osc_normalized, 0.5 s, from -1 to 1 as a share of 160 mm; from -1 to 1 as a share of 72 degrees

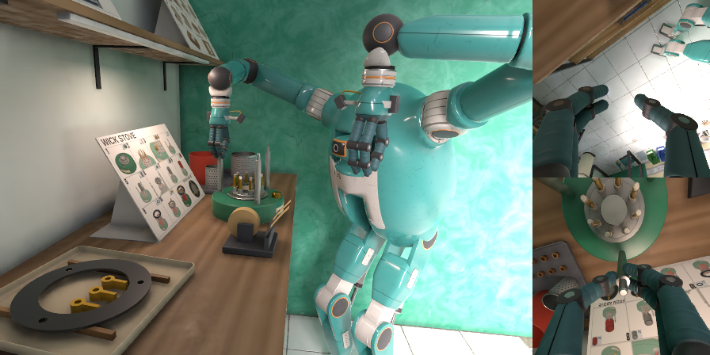R 454 -270 191, -1 0 -100, 77 64 0, 6, tips 0 -13 144, 12 10 145, -12 11 146. L 402 287 258, 1 0 -100, -96 -27 -1, 35, tips 0 27 145, 12 -25 146, -12 -25 147. Base. Camera 919 722 386, -53 -81 -24, -84 54 4

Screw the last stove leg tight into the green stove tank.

[0.001, 0.011, -0.001, -0.001, 0.000, -0.797, 1.00, 0.000, 0.000, 0.000, 0.000, 0.000, 0.000, 0.000, 0.000, 0.000, 0.000, 0.000, 0.000, 0.000, 0.000, 0.000, 0.44, 0.000, 0.000, 0.000, 0.000, 0.000, 0.000, 0.000, 0.000, 0.000, 0.000, 0.000, 0.000]
